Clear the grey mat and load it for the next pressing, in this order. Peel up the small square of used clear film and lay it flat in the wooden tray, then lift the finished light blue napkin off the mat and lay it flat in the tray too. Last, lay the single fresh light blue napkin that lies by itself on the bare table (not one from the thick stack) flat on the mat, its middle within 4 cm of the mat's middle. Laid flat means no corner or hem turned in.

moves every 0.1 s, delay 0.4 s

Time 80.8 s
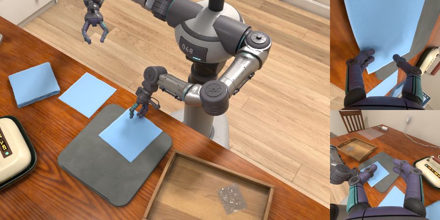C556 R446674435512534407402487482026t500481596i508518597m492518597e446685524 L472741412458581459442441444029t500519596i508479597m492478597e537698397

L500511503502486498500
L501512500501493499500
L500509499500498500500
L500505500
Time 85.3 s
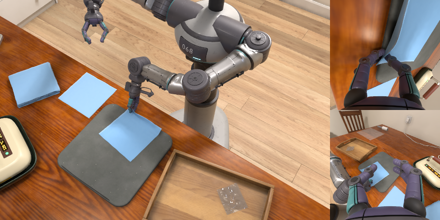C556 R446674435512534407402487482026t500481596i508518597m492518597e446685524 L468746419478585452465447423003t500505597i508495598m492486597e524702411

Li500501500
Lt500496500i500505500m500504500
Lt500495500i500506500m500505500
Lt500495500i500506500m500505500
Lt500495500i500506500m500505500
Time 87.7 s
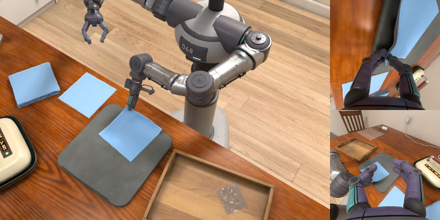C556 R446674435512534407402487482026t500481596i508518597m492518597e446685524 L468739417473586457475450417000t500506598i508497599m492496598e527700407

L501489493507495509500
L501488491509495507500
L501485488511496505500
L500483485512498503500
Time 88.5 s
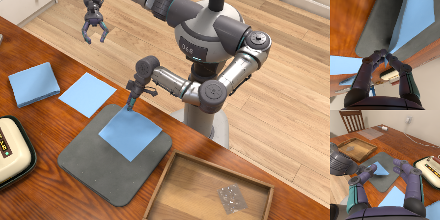C556 R446674435512534407402487482026t500481596i508518597m492518597e446685524 L468729411458587473500470405000t500506598i508497599m492496598e535699398

L500478478514500500500
L500472474511499500500
L501466469508497500500
L504462469505495500500
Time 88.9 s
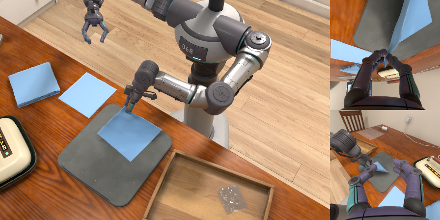C556 R446674435512534407402487482026t500481596i508518597m492518597e446685524 L468721402458590492500492400000t500506598i508498599m492497598e539697395

L506460473502493500500
L510461481499490500500
L514464490497488500500
L514470494496489500500
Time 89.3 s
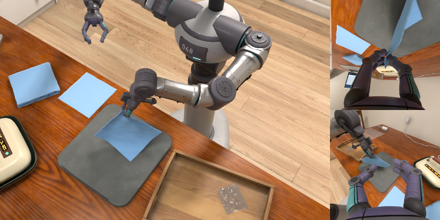C556 R446674435512534407402487482026t500481596i508518597m492518597e446685524 L468708391457590508503510401000t500506597i508498599m492497598e538689396

L511477496497492499500
L506486498
L502495499499498500500
hold
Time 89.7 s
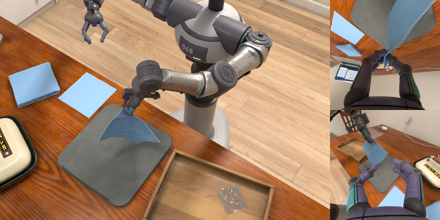C556 R446674435512534407402487482026t500481596i508518597m492518597e446685524 L472691382457590502516510402000t500506597i508498599m492497598e538677398

L500500500500500500500
hold
hold
hold
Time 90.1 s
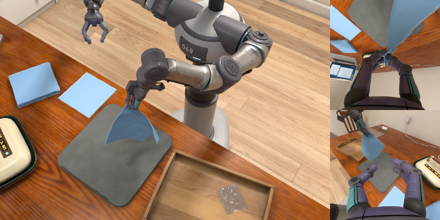C556 R446674435512534407402487482026t500481596i508518597m492518597e446685524 L475685381457590495524507403000t500506597i508498599m492497598e539674398

hold
hold
L501500500
hold
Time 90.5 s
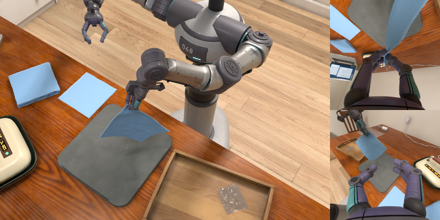C556 R446674435512534407402487482026t500481596i508518597m492518597e446685524 L475685381457590495524507403000t500506597i508498599m492497598e539674398

hold
hold
hold
hold
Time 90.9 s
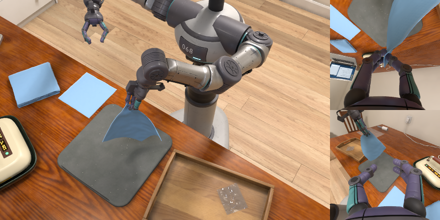C556 R446674435512534407402487482026t500481596i508518597m492518597e446685524 L475685381457590495524506403000t500506597i508498599m492497598e540674398

hold
hold
hold
hold
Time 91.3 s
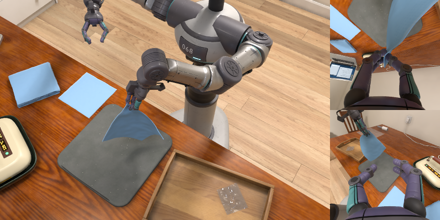C556 R446674435512534407402487482026t500481596i508518597m492518597e446685524 L476685381457590495524507403000t500506597i508498599m492497598e540674398

hold
hold
hold
hold
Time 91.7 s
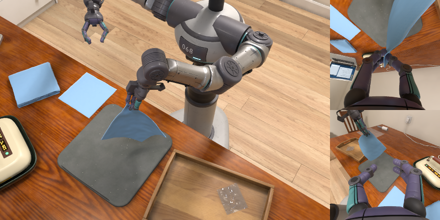C556 R446674435512534407402487482026t500481596i508518597m492518597e446685524 L476685381457590495524507403000t500506597i508498599m492497598e540674398

hold
hold
hold
hold
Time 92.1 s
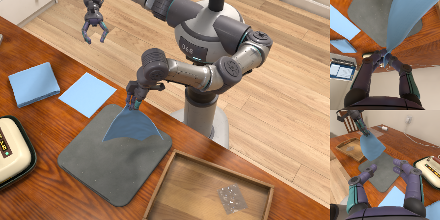C556 R446674435512534407402487482026t500481596i508518597m492518597e446685524 L476685381457590495524507403000t500506597i508498599m492497598e540674398

hold
hold
L507498496500497500500
L514497492500494500500
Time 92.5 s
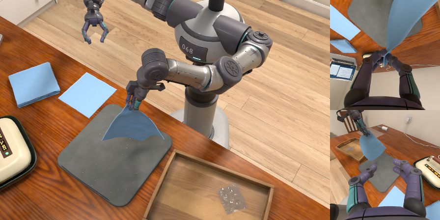C556 R446674435512534407402487482026t500481596i508518597m492518597e446685524 L476685381457590495524507403000t500506597i508498599m492497598e540674398

L520496489500491500500
L524495487500489500500
L529494484500487499500
L533494482500486499500e529495489
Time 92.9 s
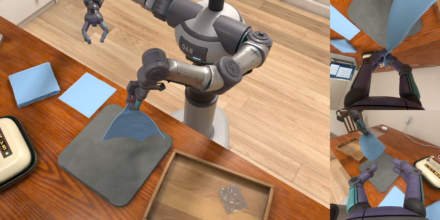C556 R446674435512534407402487482026t500481596i508518597m492518597e446685524 L477684380458590495526507404000t500506597i508498599m492497598e541674397

L536493481500484500500
L538493479500483500500
L539495478499483499500
L540497478499483499500e530496495
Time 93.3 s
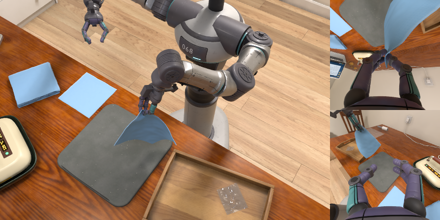C556 R446674435512534407402487482026t500481596i508518597m492518597e446685524 L487682374459591488541506409000t500506597i508498599m492497598e549674392

L540500478500483500500e530498496
L541502477500483500500
L541503477500483499500
L541504477500483499500e527499501
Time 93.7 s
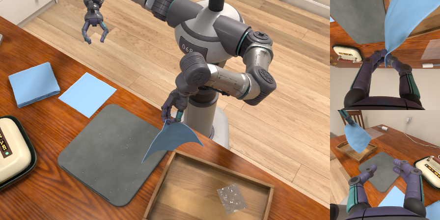C556 R446674435512534407402487482026t500481596i508518597m492518597e446685524 L504680364464591477563505423000t500506597i508498599m492497598e563673388

L541504477500483499500
L541504477500482500500
L541504477500483500500
L541504477500483499500
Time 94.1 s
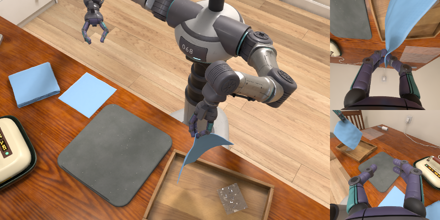C556 R446674435512534407402487482026t500481596i508518597m492518597e446685524 L522681354472591469581505442000t500506597i508498599m492497598e576673386

L541504477500483499500
L540504477499483500500
L536503479499485500500
L532503482500487499500
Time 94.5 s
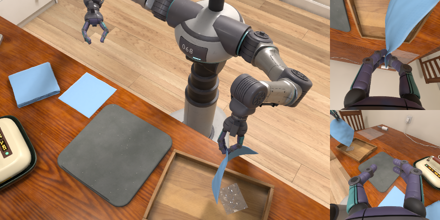C556 R446674435512534407402487482026t500481596i508518597m492518597e446685524 L541683344482591463594505465000t500506597i508498599m492497598e586674387

L527503485500488499500
L522502488500490500500
L518501490500493500500
L513501493500495500500
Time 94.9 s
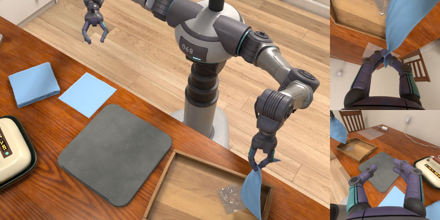C556 R446674435512534407402487482026t500481596i508518597m492518597e446685524 L558684333492591459599504489000t500506597i508498599m492497598e591675388

L506500497
L502500499
hold
hold
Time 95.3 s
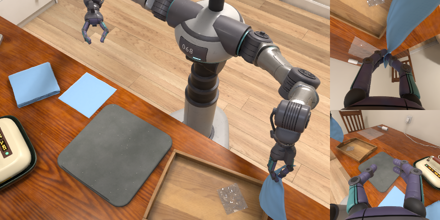C556 R446674435512534407402487482026t500481596i508518597m492518597e446685524 L569686328499591459600504505000t500506597i508498599m492497598e591674389

hold
hold
hold
hold
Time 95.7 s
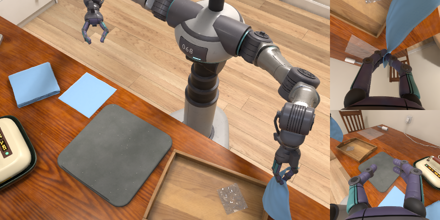C556 R446674435512534407402487482026t500481596i508518597m492518597e446685524 L570686327500591459600504507000t500506597i508498599m492497598e591674389

hold
hold
hold
hold
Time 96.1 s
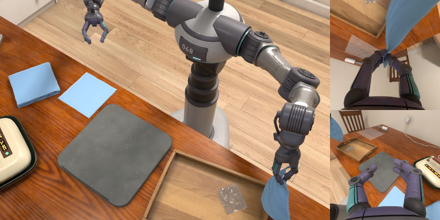C556 R446674435512534407402487482026t500481596i508518597m492518597e446685524 L570686327500591459600504507000t500506597i508498599m492497598e591674388

hold
hold
hold
hold
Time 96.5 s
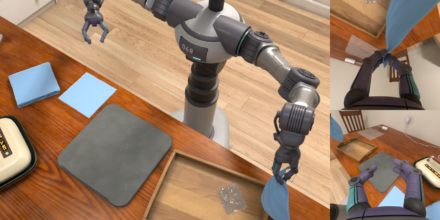C556 R446674435512534407402487482026t500481596i508518597m492518597e446685524 L570686327500591459600504507000t500506597i508498599m492497598e591674388

L499508497500497498500
L498516494500494496500
L497520492500493496500
L495521493499493496500
L491521496500495497500
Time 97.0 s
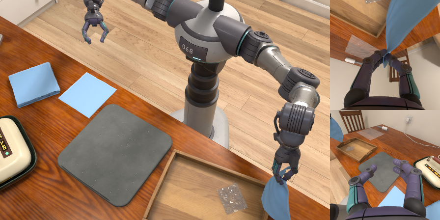C556 R446674435512534407402487482026t500481596i508518597m492518597e446685524 L570686327500591459600504507000t500506597i508498599m492497598e591674388

L486520499500498498500
L480518501
L475516503500500498500
L474518504501500497500
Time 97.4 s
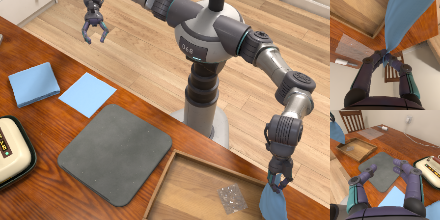C556 R446674435512534407402487482026t500481596i508518597m492518597e446685524 L569694324509591459599498517000t500506597i508498599m492497598e588677387

L475521504501500497500
L475522504501500496500
L474523504501501495500
L474524504501502493500
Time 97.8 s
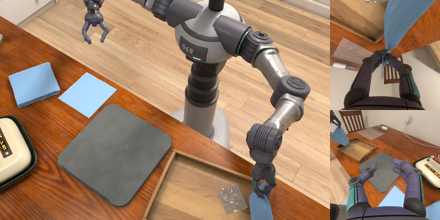C556 R446674435512534407402487482026t500481596i508518597m492518597e446685524 L560703324513590459598495519000t500506597i508498599m492497598e585680386

L475524504501503491500
L476523503501504491500
L476522503501504492500
L477521504500505494500
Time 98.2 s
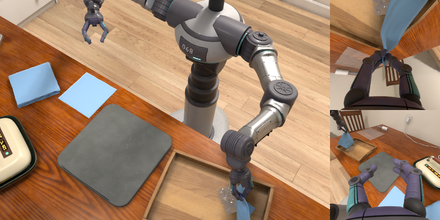C556 R446674435512534407402487482026t500481596i508518597m492518597e446685524 L549713326518590460598488518000t500506597i508498599m492497598e577683384

L478521504499506496500
L479521503498506498500
L479521503498506498500
L482518503499505498500
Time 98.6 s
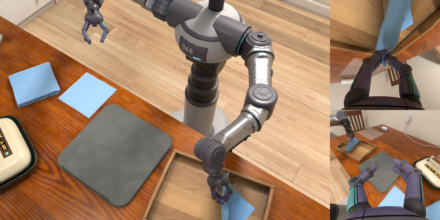C556 R446674435512534407402487482026t500481596i508518597m492518597e446685524 L538723327528588461596475513000t500506597i508498599m492497598e565687384

L485515503499505499500
L486514503498506499500
L487514503498506499500
L488513502498505499500
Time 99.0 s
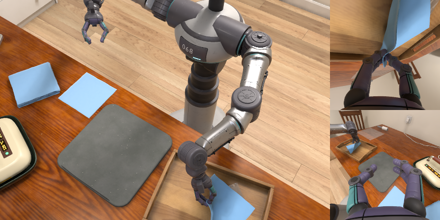C556 R446674435512534407402487482026t500481596i508518597m492518597e446685524 L529733329528585456595470504000t500506597i508498599m492497598e557692386

L488512502499505499500
L493507501
hold
hold
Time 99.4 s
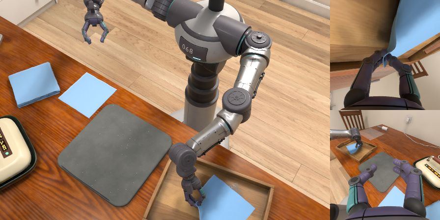C556 R446674435512534407402487482026t500481596i508518597m492518597e446685524 L522739330526584452595469497000t500506597i508498599m492497598e552696388

hold
hold
hold
Lt500498499i500502498m500500499
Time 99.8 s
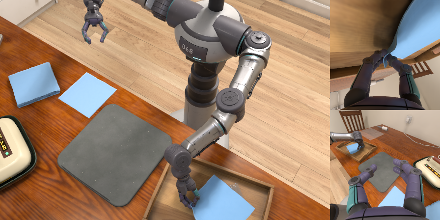C556 R446674435512534407402487482026t500481596i508518597m492518597e446685524 L519743330525583450594468493000t500506597i508498599m492497598e548698390

Lt500506500i500492499m500492500
Lt500512499i500485498m500486499
Lt500513499i500484498m500487499
hold
Li500494500m500495500
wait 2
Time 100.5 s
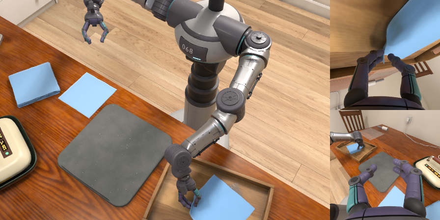C556 R446674435512534407402487482026t500481596i508518597m492518597e446685524 L519743330525583450594468493012t500513597i508490597m492489597e548698390

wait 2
L500499500
L500498500
L497493502
L494488504
L495482507
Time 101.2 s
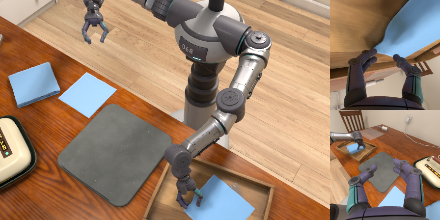C556 R446674435512534407402487482026t500481596i508518597m492518597e446685524 L519743330525583450594468493026t500519596i508482597m492482597e548698390

L499477510
L504476512e521489491
L508478513
L507486508
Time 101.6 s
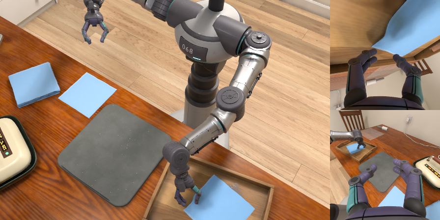C556 R446674435512534407402487482026t500481596i508518597m492518597e446685524 L517739332525583450594468493026t500519596i508482597m492482597e548697390

L503495503
hold
hold
R499504502500503496500 L508495506499502502500
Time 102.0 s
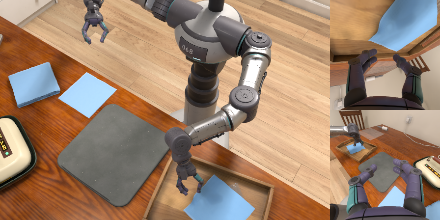C556 R446674435512534407402487482026t500481596i508518597m492518597e446685524 L519729337525583450594468493026t500519596i508482597m492482597e556692386

R497509504500507493500 L516489512499503505500
R497513505500510490500 L523485517499504507500
R495515506501512488500 L526483520499505508500
R494516506501513488500 L528482521499505508500
R494516506501513487500 L528483521499505508500
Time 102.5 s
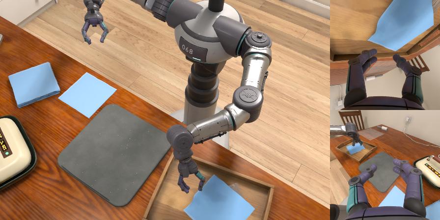C556 R446674435511534407402489484026t500481596i508518597m492518597e446686524 L521728338523583449595469492026t500519596i508482597m492482597e561690385

R495516506501513487500 L528482521499506508500
R495517506501513487500 L528482521499506508500
R495517506500513487500 L527483520499505508500
R494516506500513487500 L526484519499505508500
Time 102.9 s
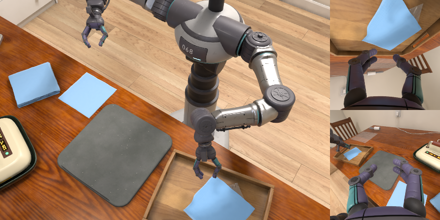C556 R444681437500533406400506502026t500481596i508518597m492518597e447691528 L532721346510584447597480486026t500519596i508482597m492482597e581687384

R494516506501513487500 L522486517499504507500
R494516506501513487500 L517489513499503505500
R494516506501513487500 L509494507500502503500
R494517506501513487500
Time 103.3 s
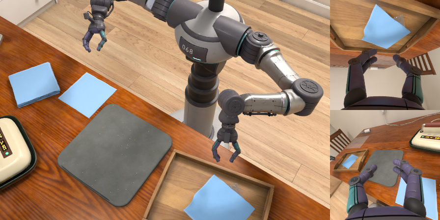C556 R441688440489535407406526521026t500481596i508518597m492518597e449695531 L544713355494583445597492478026t500519596i508482597m492482597e600687389

R495517505501513487500
R495516506501513487500
R494516506501513487500
R494516506501513487500
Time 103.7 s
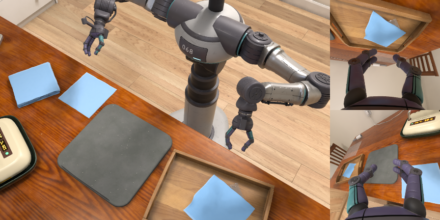C556 R438696443478540411419543539026t500481596i508518597m492518597e451698533 L551708361485582444596500473026t500519596i508482597m492482597e610687396

R494516505500513487500
R494516505500513488500
R494516506501513487500
R494516506501513487500
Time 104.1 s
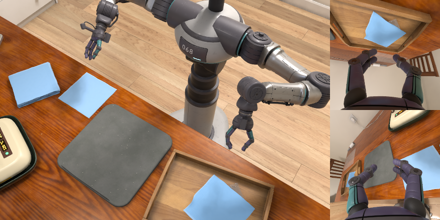C556 R436703445469546417439557555026t500481596i508518597m492518597e452700534 L551708361485582444596500473026t500519596i508482597m492482597e610687396

R494516506501513487500
R494516506501513487500
R494516506501513487500
R494516505501513487500
